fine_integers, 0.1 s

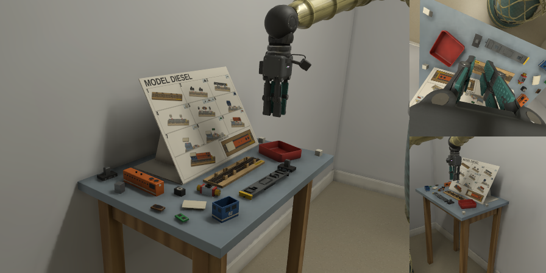R 494 -331 182, 0 0 -100, 16 99 0, 23. Camera 268 616 395, 40 -86 -30, -90 -43 1
49419,-33114,18176,-2445,-31309,-22,2263

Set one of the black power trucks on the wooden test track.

47809,-33673,13736,-3263,-31233,-33,2264
